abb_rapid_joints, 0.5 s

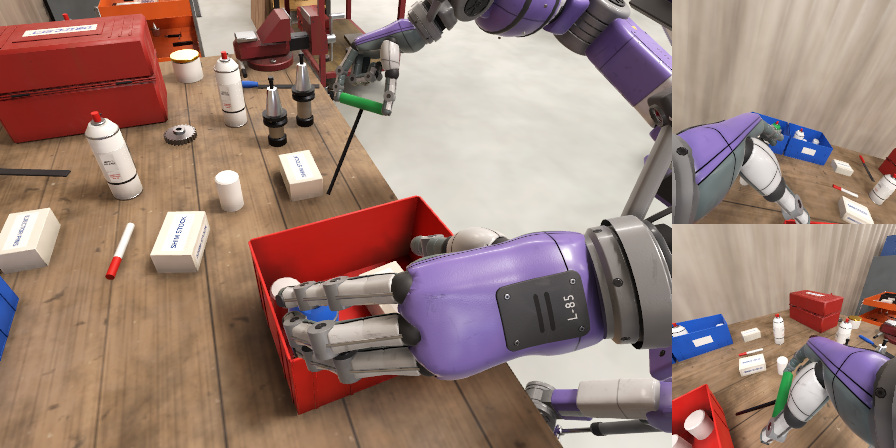R joints 145 40 -92 93 -90 58 -105, 605 -44 285, 5 56 -83, 100 -9 1, 55, tips 15 -5 124, 15 84 126, 6 45 63, -10 43 56. L joints 44 87 44 134 71 -97 110, 410 364 375, 76 -30 -58, -44 -89 -13, 96, tips 15 12 123, 21 -106 124, 4 -106 125, -13 -107 122. Torso joints 389. Camera 340 544 601, 34 -65 -68, -89 -46 0
T_ROB_R: MoveAbsJ [144.9,39.7,-92.0,92.7,-90.1,58.2,-104.5], vmax, fine, tool0;
T_ROB_R: g_MoveTo 55.0;
T_ROB_R: Set_thumb [14.9,-5.4,124.4];
T_ROB_R: Set_index [15.4,84.4,125.7];
T_ROB_R: Set_middle [6.2,44.9,62.9];
T_ROB_R: Set_ring [-10.2,42.9,56.2];
T_ROB_L: MoveAbsJ [43.6,87.3,44.3,134.0,70.7,-97.4,110.1], vmax, fine, tool0;
T_ROB_L: g_MoveTo 96.0;
T_ROB_L: Set_thumb [15.0,12.0,123.1];
T_ROB_L: Set_index [21.1,-105.6,124.2];
T_ROB_L: Set_middle [4.0,-106.2,125.3];
T_ROB_L: Set_ring [-12.6,-106.9,121.5];
Set_torso [389.2];

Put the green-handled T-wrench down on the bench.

T_ROB_R: MoveAbsJ [137.5,42.7,-98.0,100.6,-102.3,49.0,-95.6], vmax, fine, tool0;
T_ROB_R: g_MoveTo 39.8;
T_ROB_R: Set_thumb [15.3,14.2,126.4];
T_ROB_R: Set_index [16.6,63.8,123.6];
T_ROB_R: Set_middle [6.2,44.4,63.7];
T_ROB_R: Set_ring [-10.2,42.5,57.0];
T_ROB_L: MoveAbsJ [43.7,87.5,44.4,133.8,70.8,-97.3,110.1], vmax, fine, tool0;
Set_torso [388.3];
